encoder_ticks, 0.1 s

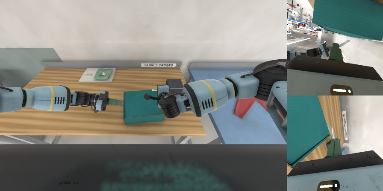R joints 101 27 -119 119 13 -79 22, 507 -90 196, 87 6 -49, 49 4 87, 0. L joints 96 46 -129 87 -161 -46 47, 458 144 142, 4 -96 -27, 100 5 -2, 0. Torso joints 505. Base. Head 0 50. Camera 107 0 626, 64 0 -77, 0 -100 0
3195,2357,697,3406,2194,1148,2298,0,3137,2570,583,3033,220,1519,2582,0,505,0,0,2048,2048,2616

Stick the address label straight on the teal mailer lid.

3178,2308,707,3404,2202,1110,2307,1,3133,2569,583,3031,221,1518,2581,0,505,0,0,2048,2048,2616
